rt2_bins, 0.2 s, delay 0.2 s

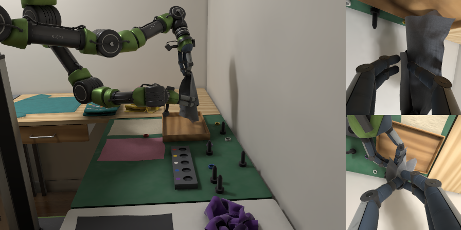R 705 107 268, 8 0 -100, -32 95 -2, 0, tips 0 -9 146, 12 4 147, -12 4 146. L 716 66 149, 82 47 -31, -50 87 0, 13, tips 0 16 145, 12 -15 146, -12 -15 146. Base. Camera 589 -1149 509, 4 94 -33, 100 -5 -2

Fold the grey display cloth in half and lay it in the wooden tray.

0 128 128 128 128 128 128 255 128 128 128 128 128 128 128 128 128 128 128 128 128 128 128 252 128 127 128 128 130 128 128 130 128 128 128 128
